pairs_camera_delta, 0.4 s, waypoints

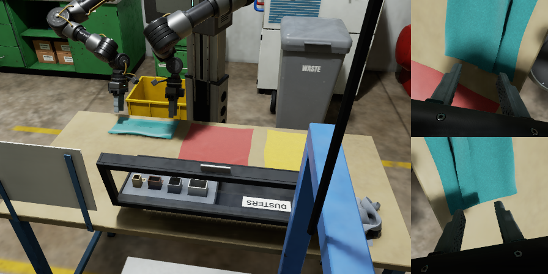R -387 -126 1546, -6 97 23, -15 22 -97, 42. L -143 -101 1512, -6 97 23, 15 -21 96, 50. Base. Camera 884, 0 -80 -60

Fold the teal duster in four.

R: position x=-10 y=+46 z=-30 rotation rx=+15.0 ry=+1.2 rz=-2.0 grip=+1 | L: position x=-9 y=+45 z=-29 rotation rx=+15.1 ry=+1.1 rz=-2.1 grip=-12 | base forward=+0 left=+0 turn_left=+0.0
